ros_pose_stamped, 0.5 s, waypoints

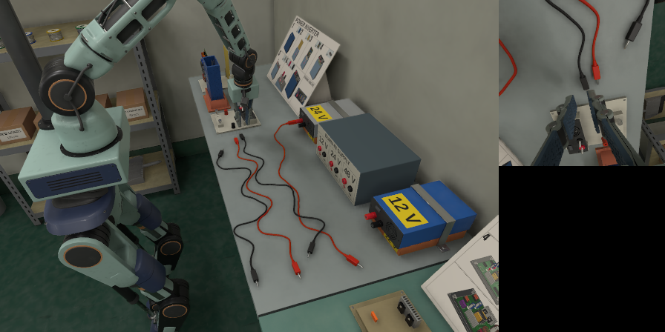R 478 285 84, -1 26 -97, -100 -7 0, 22. Base. Camera 267 -780 731, 16 76 -63, 96 -25 -7
pose: {position: {x: 0.4784, y: 0.2850, z: 0.0840}, orientation: {x: -0.724, y: 0.677, z: 0.093, w: 0.090}}
gripper: {position: 0.0219}
base: {forward: 0.0000, left: 0.0000, turn_left: 0.000}

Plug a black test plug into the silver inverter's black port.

pose: {position: {x: 0.4694, y: 0.2865, z: 0.0810}, orientation: {x: -0.739, y: 0.661, z: 0.099, w: 0.085}}
base: {forward: 0.0001, left: 0.0000, turn_left: 0.000}
